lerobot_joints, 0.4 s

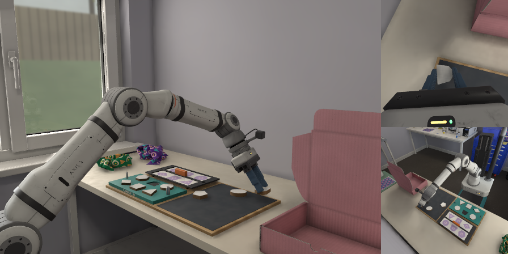R joints 13 41 68 -34 60 79, 721 -265 55, 11 -53 -84, -98 -21 1, 38. Torso joints 226. Camera -224 -756 417, 76 63 -16, 64 -77 -1
{"j1.pos": 13.0, "j2.pos": 41.2, "j3.pos": 68.4, "j4.pos": -34.3, "j5.pos": 60.4, "j6.pos": 79.5, "grip.pos": 34, "t1.pos": 225.7}

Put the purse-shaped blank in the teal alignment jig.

{"j1.pos": 11.0, "j2.pos": 29.8, "j3.pos": 85.7, "j4.pos": -30.1, "j5.pos": 43.5, "j6.pos": 57.8, "grip.pos": 30, "t1.pos": 225.7}
